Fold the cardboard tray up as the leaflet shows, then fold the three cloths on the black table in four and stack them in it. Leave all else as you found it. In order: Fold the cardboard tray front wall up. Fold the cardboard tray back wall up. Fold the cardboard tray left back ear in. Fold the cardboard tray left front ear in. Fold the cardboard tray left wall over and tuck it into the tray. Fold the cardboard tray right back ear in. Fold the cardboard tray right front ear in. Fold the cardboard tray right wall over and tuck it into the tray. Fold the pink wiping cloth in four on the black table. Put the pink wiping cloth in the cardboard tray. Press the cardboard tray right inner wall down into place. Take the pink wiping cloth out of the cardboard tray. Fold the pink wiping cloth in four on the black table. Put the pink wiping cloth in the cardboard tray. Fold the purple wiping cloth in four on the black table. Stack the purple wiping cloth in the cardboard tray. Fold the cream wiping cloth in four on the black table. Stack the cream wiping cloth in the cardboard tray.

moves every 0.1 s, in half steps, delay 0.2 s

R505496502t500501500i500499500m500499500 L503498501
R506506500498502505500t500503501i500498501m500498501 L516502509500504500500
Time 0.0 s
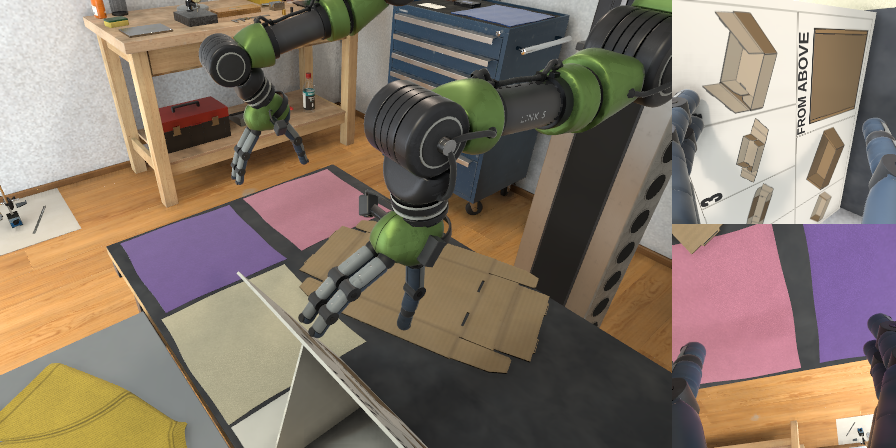C535 R464618468500600500414500449126t500425646i512574647m488574647e522532496 L505604350459588475575548545126t500575645i512426647m488426647e589542401

R508518499495506510500t500511504i500492503m500492503 L536506523500508500500
R513530495491510516500t500502501i500498501m500498501 L555512536500512500500
R514532493490514519500t500512503i500491502m500491502 L562512542500514500500
R515530488490514519500t500498497i500501498m500501498 L559514541500516500500
R514524486492516518500t500499497i500500498m500500498 L552514539499518498500
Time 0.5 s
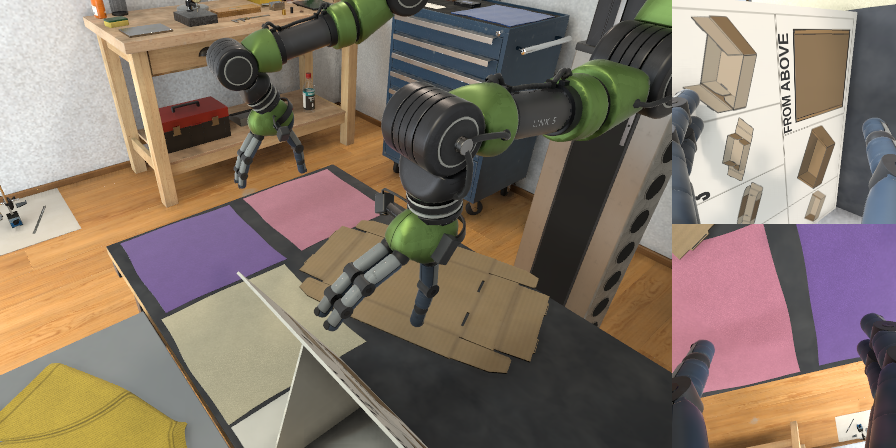C535 R464622467494600497413493452121t500431648i512569649m488569649e525537497 L510606354458588477577548542126t500575645i512426647m488426647e594546403

R517520481494518513500t500497497i500501498m500501498 L544516533501520497500
R524516477496520508500t500501500 L535516528501526497500
R530512472499520503500t500513503i500491502m500491502 L532514525500530500500
R540510469500522500500t500505501i500498501m500498501 L531514523500534500500
R549508464500524500500t500512502i500491502m500491502 L532512525500536500500
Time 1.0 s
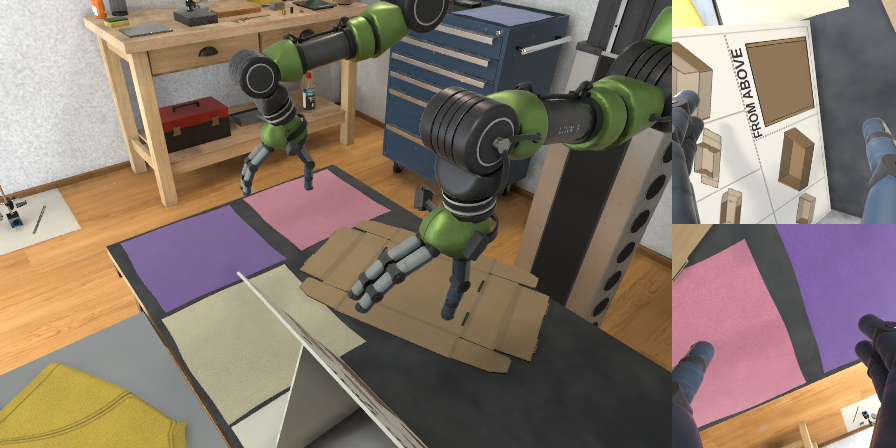C535 R468627463484598494408483464116t500433646i512566647m488566647e534545500 L520609362456588484583547529126t500575645i512426647m488426647e604554410

R558508460498524501500t500497498i500500499m500500499 L532514525499536498500
R565508456498524501500t500497498i500500498m500500498 L530514525499538498500
R571506454498524501500t500496498i500501498m500501498 L528514526499538498500
R576506450500526500500t500500499i500499499m500499499 L528514524500538500500
R580506450499526498500t500508501i500495501m500495501 L528514524500538500500
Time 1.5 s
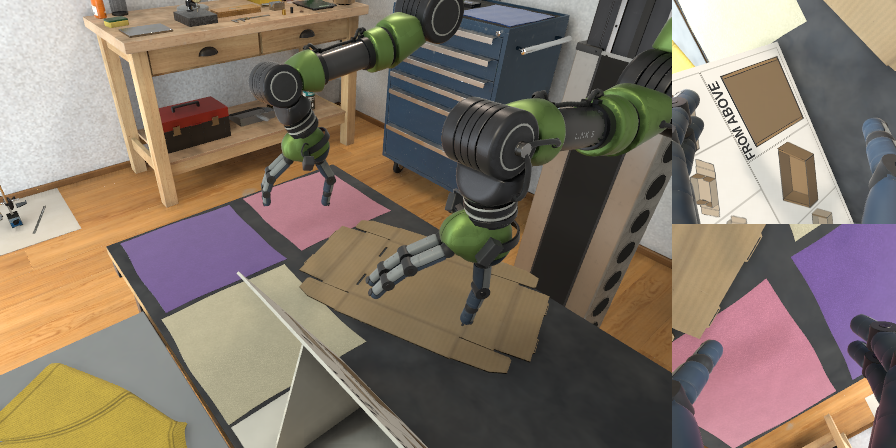C535 R479629455482598497403482481105t500439646i512561647m488561647e541549499 L526612367454589497588546505126t500575645i512426647m488426647e610558413

R584506449499526498500t500518501i500487502m500487502 L526514525500540500500
R584504451497526499500t500503500i500497500m500497500 L525514523499540498500
R583506453498526501500t500509500i500491500m500491500 L523514524499540498500
R579506455500526500500t500494498i500504498m500504498 L521512522497540499500
R574508459500526500500t500499499i500502499m500502499 L519514523497540499500
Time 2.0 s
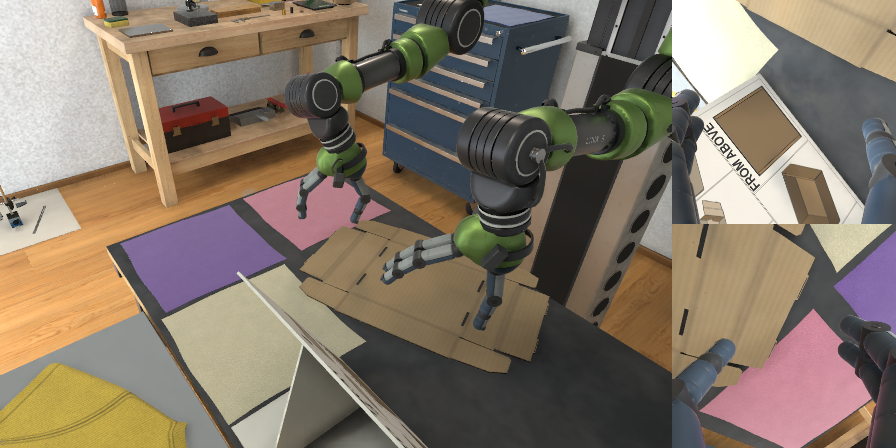C535 R496630444482598500402482501087t500449647i512553648m488553648e552555499 L532616372455589510586546479126t500575645i512426647m488426647e615560416

R569508463499526498500t500496499i500501499m500501499 L518512521500538500500
R563510469497526499500t500499500 L516512520500538500500
R555512474497524497500t500501500i500499500m500499500 L515510518500536500500
R548512479496522495500i500499500m500499500 L512510517499536498500
R543514483497520492500t500510500i500493500m500493500 L510510517499536498500
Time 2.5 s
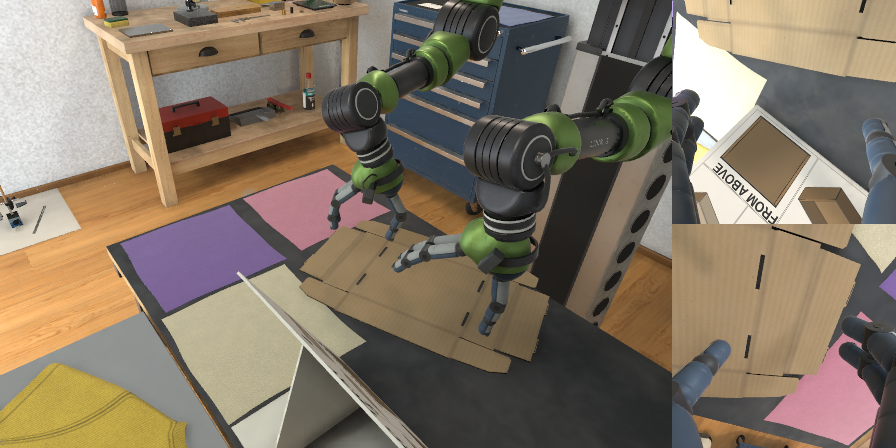C535 R511632435483598504404483520089t500447646i512553647m488553647e560558500 L536619377461589522577545455126t500575645i512426647m488426647e618561418

R539514484497518491500t500504500i500496500m500496500 L508510516499536498500
R535516485494518489500t500501500i500499500m500499500 L505510515500534500500
R532518489494518489500t500509499i500492500m500492500 L505508513500534500500
R530518489494518489500t500503500i500496500m500496500 L504506511498532501500
R529518492497516491500t500503500i500495500m500495500 L502506512497532499500
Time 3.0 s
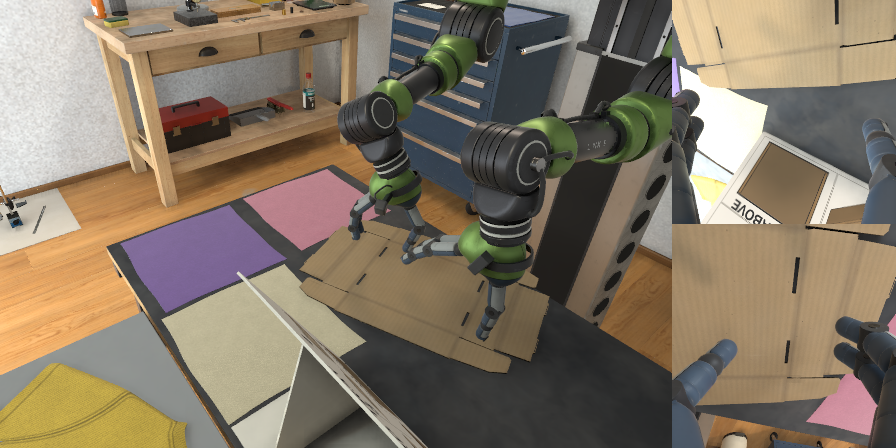C535 R520636431490599503407489534080t500452646i512549647m488549647e563559500 L537621380469589532563545436126t500575645i512426647m488426647e618562418

R530518494497516491500t500504500i500497500m500497500 L501506510497530499500
R528518494495516491500t500513499i500491500m500491500 L499506509500530500500
R524518496495516491500t500504500i500497500m500496500 L499504509500530500500
R518516498495512493500t500513498i500488499m500488499 L498504507500524500500
Rt500494500i500501500m500501500
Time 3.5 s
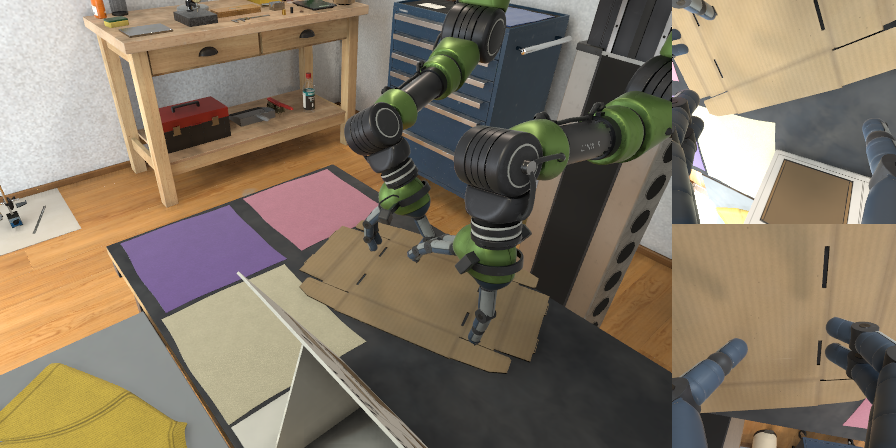C535 R526640429497600501411497546059t500464645i512540647m488540647e565560501 L538623382477590538546544423126t500575645i512426647m488426647e618561418

L501500504
Rt500491501
hold
hold
L501498502
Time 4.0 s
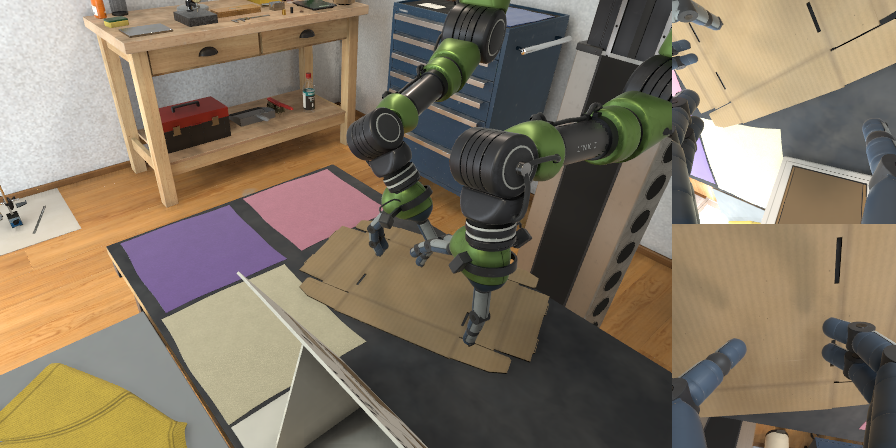C535 R528642429499600500413500550063t500459645i512539647m488539647e565560501 L538623383481590539539544419126t500575645i512426647m488426647e617561418

hold
R503498503 L501496504
hold
hold
hold
R501498502
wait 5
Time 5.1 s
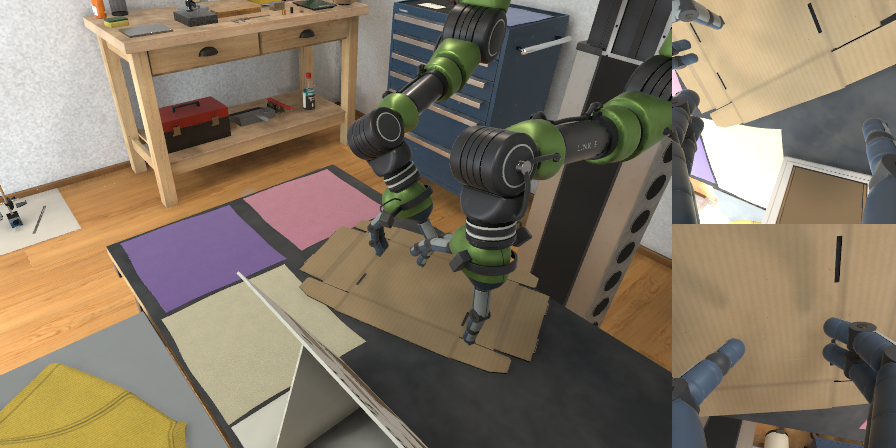C535 R528642429499600500413500550063t500459645i512540647m488539647e565560502 L538623383481590539539544419126t500575645i512426647m488426647e617561418

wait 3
L501500502500502500500t500499500i500501500m500501500
L501502502500506500500t500497501i500503501m500503501
R500502500 L499506503498512501500t500489504i500508503m500508503
L499508503498516501500t500496501i500502501m500502501
R500502500 L496510501496518501500t500490503i500508502m500508502
R501502502 L496510501496518499500t500503497i500499498m500499498
R503504501 L497512503496518499500t500501498i500500498m500500498
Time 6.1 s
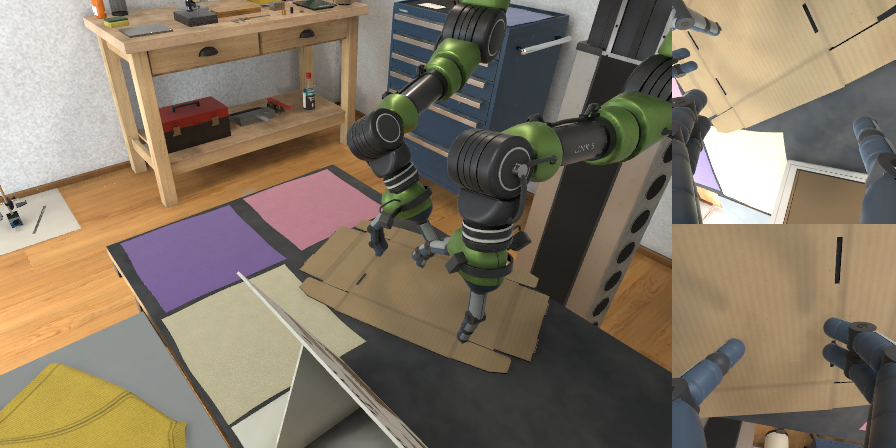C535 R528642429499600500413500550063t500459645i512540647m488539647e565560501 L537624383483590540534543416120t500568648i512431648m488431648e616561418

R503504501 L497512503497518499500t500502497i500500498m500500498
R500504500 L497512503498518501500t500498499i500503499m500503499
R500504500 L497512503496520501500t500496500i500504500m500504500
L499512503496520501500t500495500i500504500m500504500
R501504502 L497512503496522501500t500496500i500504500m500504500
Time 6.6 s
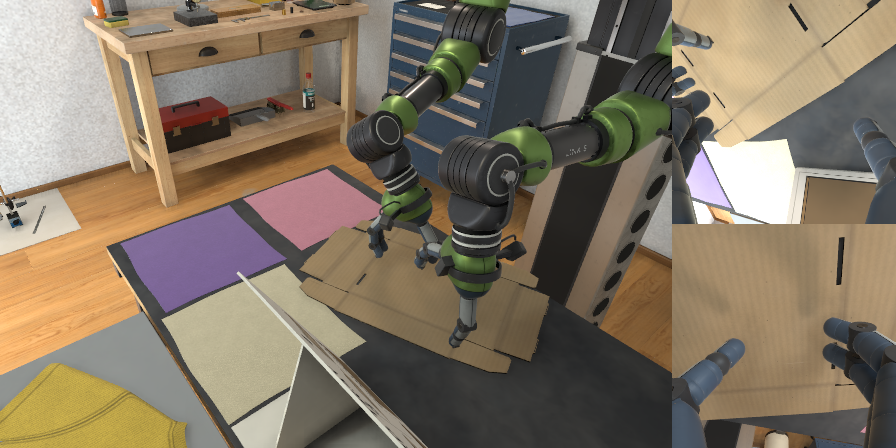C535 R528643429499600500413500550063t500459645i512540647m488539647e565560501 L536627384489591540522541412115t500567646i512435647m488435647e615560418

L497512503496522501500t500492500i500508500m500508500
R501504502 L497514503496522499500t500496500i500504500m500504500
R500504500 L497514503496522499500t500496500i500504500m500504500
R500504500 L497514503496522499500t500496500i500504500m500504500
R500504500 L497514503496522501500t500492500i500509500m500509500
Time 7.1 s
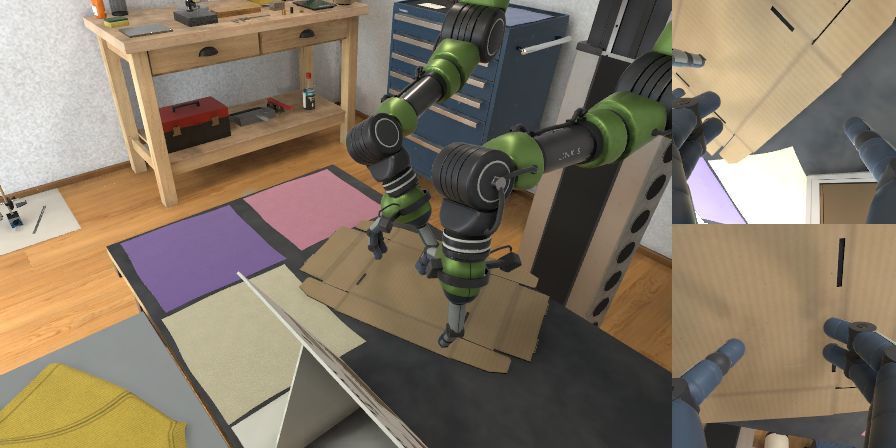C535 R527644429499600500413499550063t500459645i512540647m488539647e564559501 L536630384495592539507539408100t500559646i512442647m488442647e614560418

R500504500 L496512501496522501500t500494500i500505500m500505500
R502504499 L497514503498522501500t500485500i500512500m500512500
R502504499 L495512504496522501500t500496500i500505500m500505500
R500504500 L495514504496522501500t500496500i500505500m500505500
R500504500 L497514503496522501500t500497496i500505497m500505497
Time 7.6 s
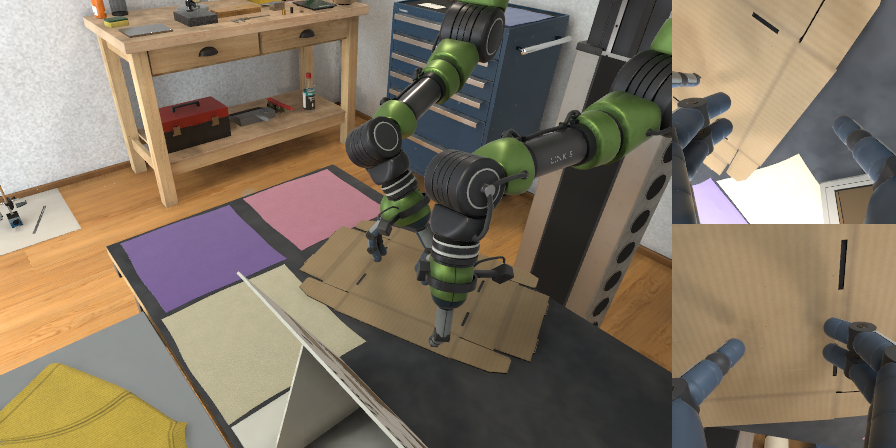C535 R527645428499600500413500550063t500459645i512540647m488539647e564559500 L535634384502593537491537407077t500547646i512452647m488452647e612560418

L497514503496522499500t500493499i500505500m500505500
R501502502 L497512503496522499500t500481496i500514499m500514499
R501504502 L497512503496520501500t500496493i500504493m500504493
R501504502 L497512503498520501500i500502493m500502493
R500504500 L497512503498520501500t500505493i500498493m500498493
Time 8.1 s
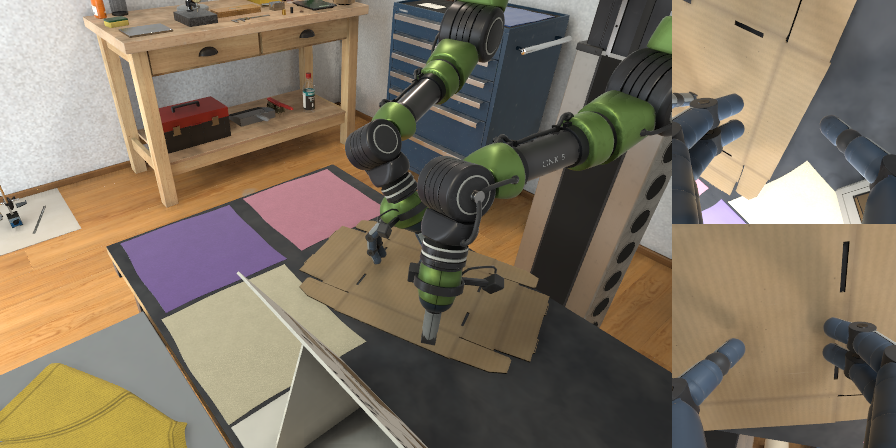C535 R527646428499600500413499550063t500459645i512540647m488539647e563559499 L534637384508594533476534409054t500534643i512463646m488463646e610559418

R502504499 L497510503496520501500t500499493i500501493m500501493
L499510503496518501500t500496493i500503493m500503493
R503502501 L499512503496518499500t500495495i500504494m500504494
R501502502 L499512503497518499500t500495497i500505496m500505496
R501504502 L497510503498518501500t500496499i500505498m500505498
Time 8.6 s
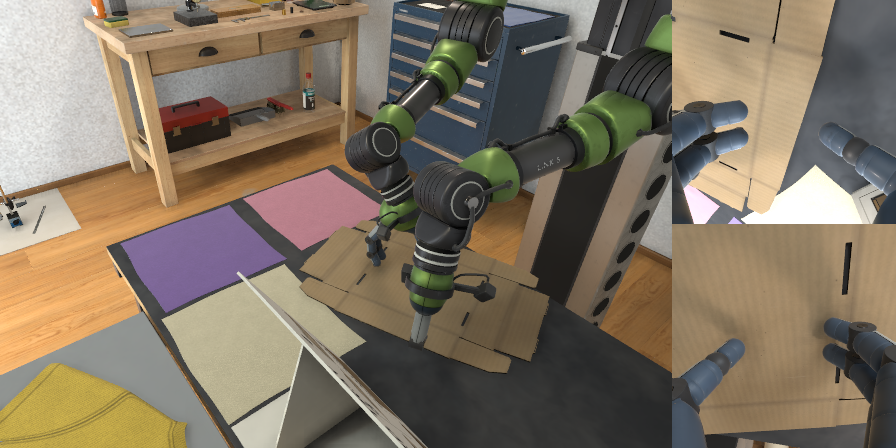C535 R527648428500600500413500550063t500459645i512540647m488539647e563558498 L533640385512595530463532413051t500534631i512466633m488466633e609559418

L498510505498516501500t500497498i500503498m500503498
R500502500 Lt500490496i500508498m500508498
L501502502498506501500t500497499i500502500m500502500
Lt500494498i500505499m500505499
Lt500504502i500498501m500498501
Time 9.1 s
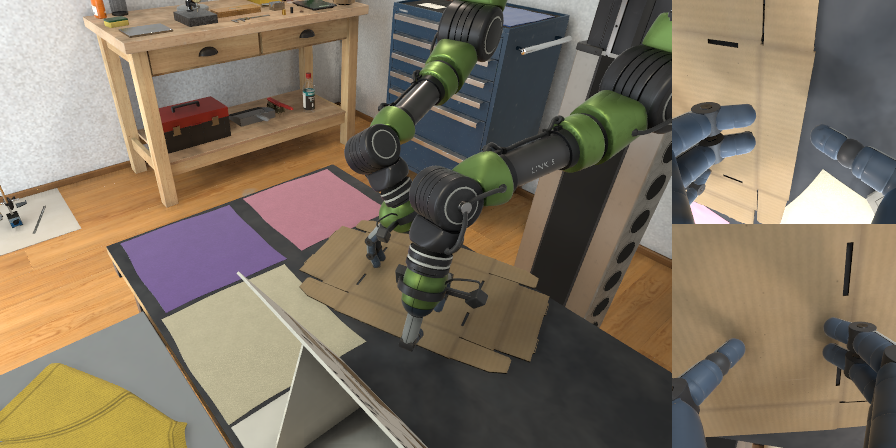C535 R527648428499600500413500550063t500459645i512540647m488539647e562558498 L532642385515595527453531417035t500526627i512474630m488474630e608558418

Lt500504502
hold
hold
R501500502
R501504502
R503510501
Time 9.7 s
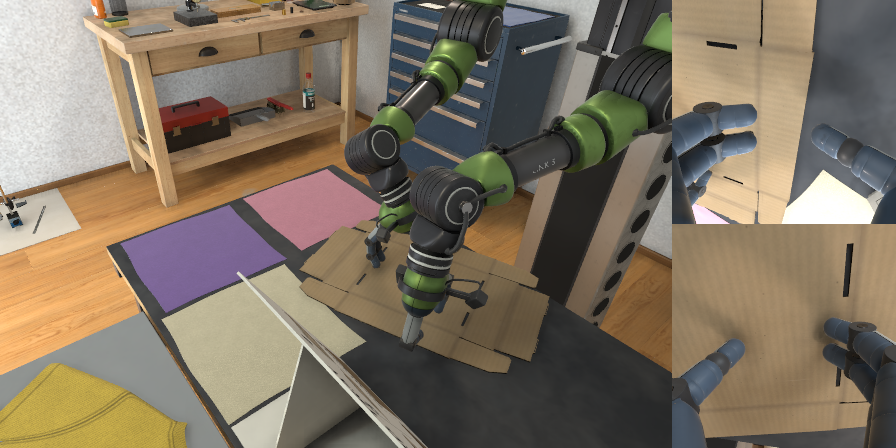C535 R527649428499600500413500550063t500459645i512540647m488539647e562558498 L532642385515595527453531417039t500529629i512473630m488473630e608558418

R503512501
R503512501
R501510502
R501512504
Rm500501500
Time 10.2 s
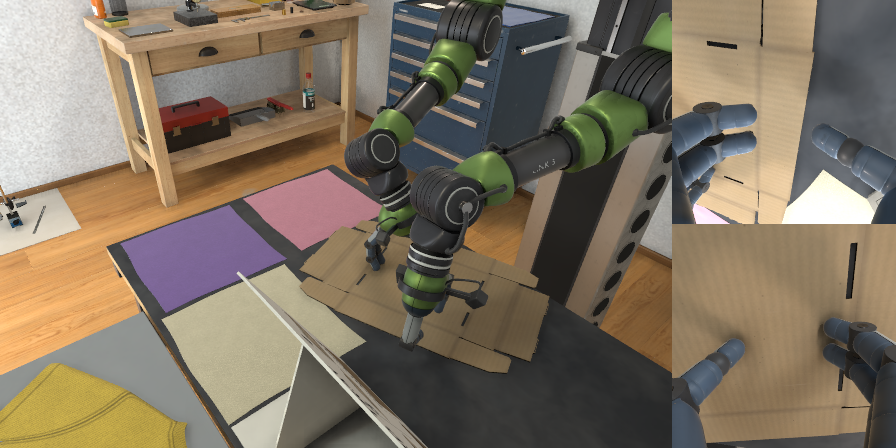C535 R527650427499600500413499550063t500459645i512540647m488539647e561557497 L532642385515595527453531417039t500529629i512473630m488473630e608558418

R501510504
Ri500501500
hold
hold
R503508503i500501501
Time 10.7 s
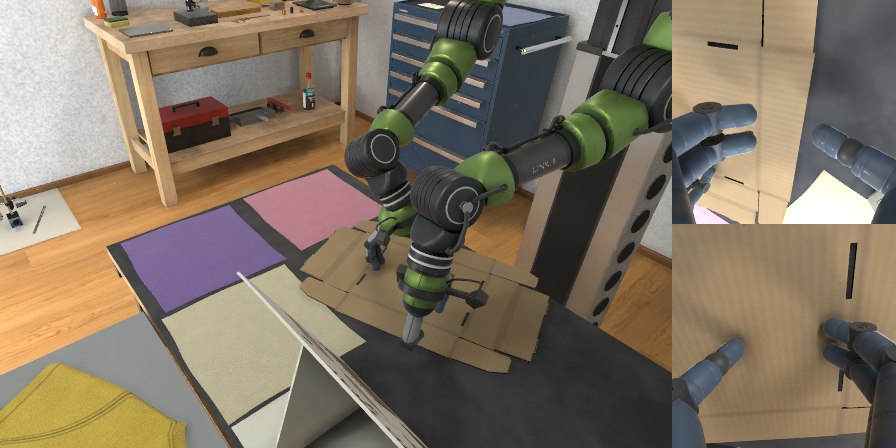C535 R527650427500600500413500550064t500459645i512539646m488539646e561557496 L532642385515595527453531417039t500529629i512473630m488473630e608558418

Rm500502501
hold
Ri500501501
hold
Rt500500501
L501508504
L505522507
Ri500501500 L506534511
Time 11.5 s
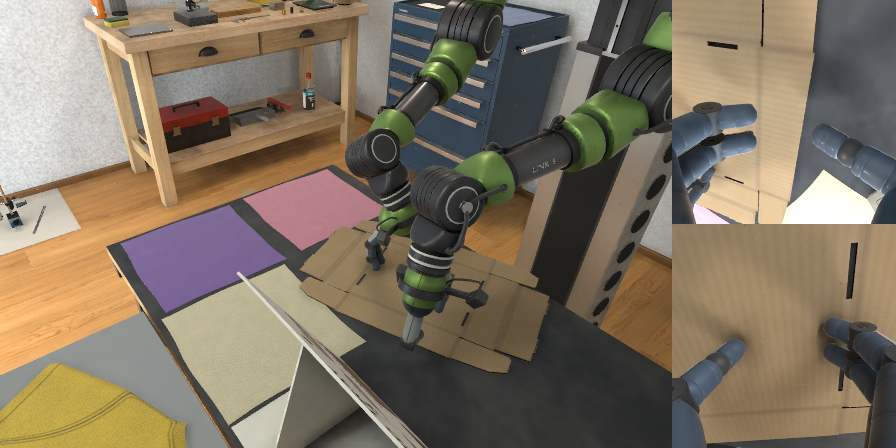C535 R527650427499600500413499550063t500459645i512540647m488540647e561557497 L532642385515595527453531417039t500529629i512473630m488473630e608558418

Rt500499500 L506540511
L505532509
L505520507
Rt500499500
hold
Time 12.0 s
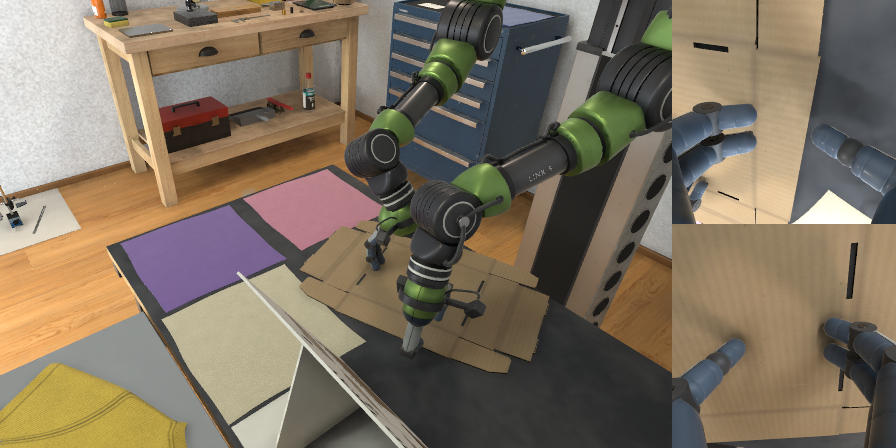C535 R527650427500600500413500550063t500459646i512540647m488540647e561557497 L533649387515595527453531417039t500529629i512473630m488473630e607557418

hold
L500498500
hold
Rm500502501
L499500498
Rt500498501
Rt500498500
Ri500502500
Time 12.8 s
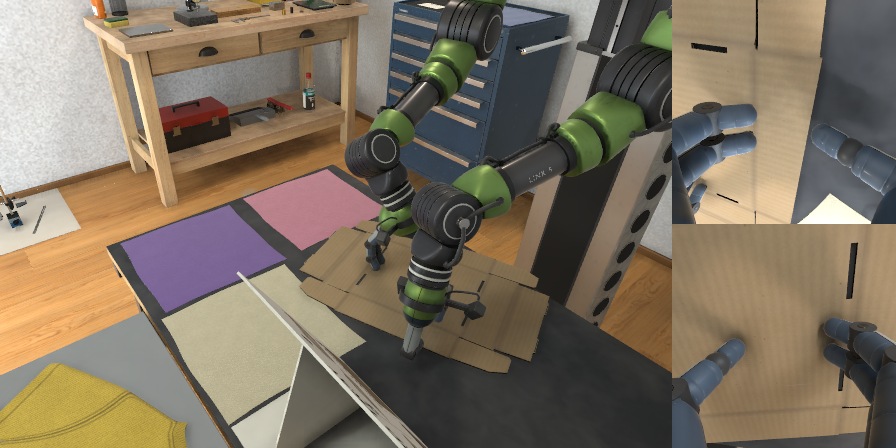C535 R527650427499600500413499550063t500459645i512540647m488540647e561557497 L534650387515595527453531417039t500529629i512473630m488473630e607557418

Rt500498500m500503500
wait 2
L501500502
Ri500500501m500503501 L501504502
R501510504 L501506502
L500506500
L500506500
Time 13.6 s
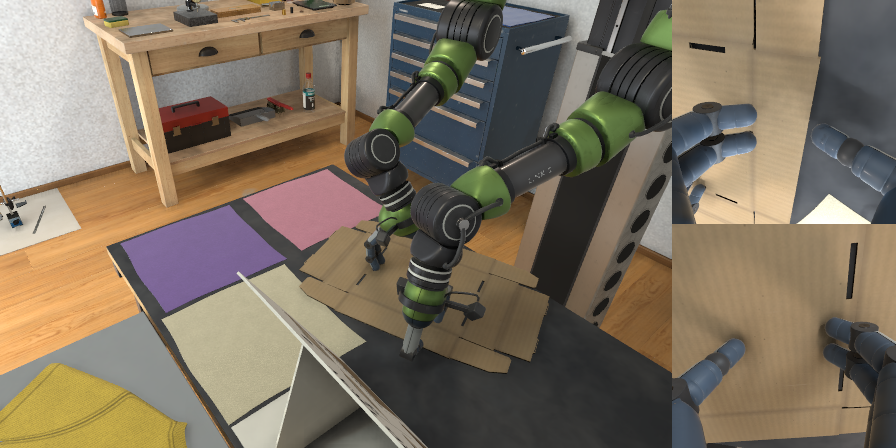C535 R527650427499600500413499550064t500459645i512541646m488540646e561557497 L533650387515595527453531417039t500529629i512473630m488473630e606557418

L500506500
Rm500504501 L501506502
L500506500
L500506500
R501508504 L500506500
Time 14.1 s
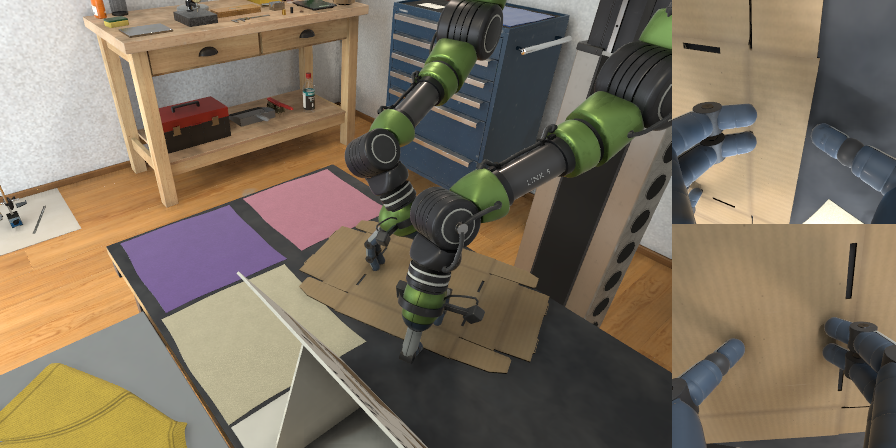C535 R527650427499600500413499550064t500459645i512540647m488539647e561557496 L533652387515595527453531417039t500529629i512473630m488473630e605557417

L500506500
Rt500499501m500505500 L501506502
Ri500500499
L501498502t500502501
R503510503
